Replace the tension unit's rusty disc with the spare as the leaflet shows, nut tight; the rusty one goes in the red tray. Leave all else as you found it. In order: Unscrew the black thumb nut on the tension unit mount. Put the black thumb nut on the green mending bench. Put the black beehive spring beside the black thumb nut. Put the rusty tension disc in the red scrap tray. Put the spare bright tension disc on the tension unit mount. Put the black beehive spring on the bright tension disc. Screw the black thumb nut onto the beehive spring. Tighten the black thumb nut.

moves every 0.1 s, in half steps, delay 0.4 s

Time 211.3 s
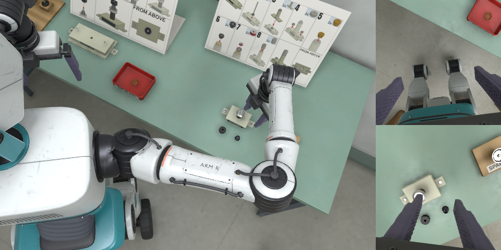C570 R572738346499600500545501411056e552654275 L421693352500600500599500513128e347636348

R574524471501510498500
R550524480500506497500
R526520489
R510512497
R503504500
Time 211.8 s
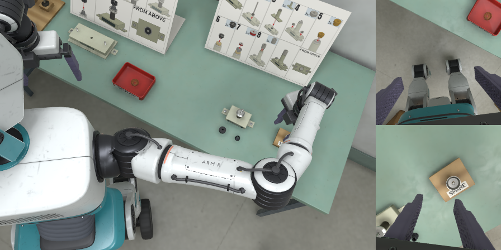C570 R597744335499600500534500406056e554657278 L422693352500600500599500513128e347636348

hold
hold
R502510501500502500484
R502520501
R502524501
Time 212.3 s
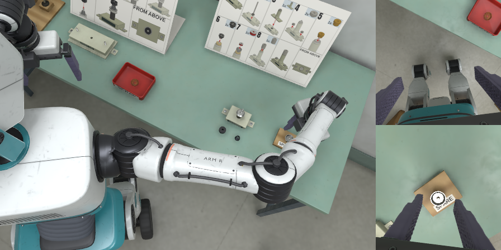C570 R605748333500600500531500405056e555659280 L422693352500600500599500513128e347636348

R500522500e502512501
R499514502
R500506500
R500502500
hold
